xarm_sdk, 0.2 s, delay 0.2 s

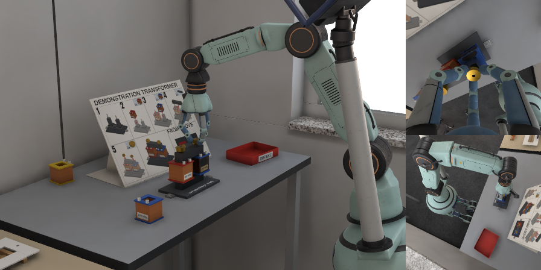R 495 39 148, 0 0 -100, -92 -39 0, 25, tips 0 -19 147, 17 11 147, -18 10 147. Base. Camera -474 1721 717, 47 -84 -28, -87 -49 -1
arm.set_servo_cartesian([494.5, 39.2, 148.0, 179.9, 0.2, -66.9])
arm.set_gripper_position(147)
arm.move_thumb(0.0, -19.3, 146.9)
arm.move_index(17.5, 10.8, 146.6)
arm.move_middle(-18.2, 10.2, 146.7)
base.move(0.0, 0.0, 0.0)

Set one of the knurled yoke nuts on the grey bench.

arm.set_servo_cartesian([494.5, 39.2, 148.1, 179.9, 0.2, -20.5])
arm.set_gripper_position(46)
arm.move_thumb(0.0, -11.1, 143.2)
arm.move_index(7.7, 4.2, 142.0)
arm.move_middle(-7.4, 5.3, 142.1)
base.move(-0.1, 0.0, 0.0)
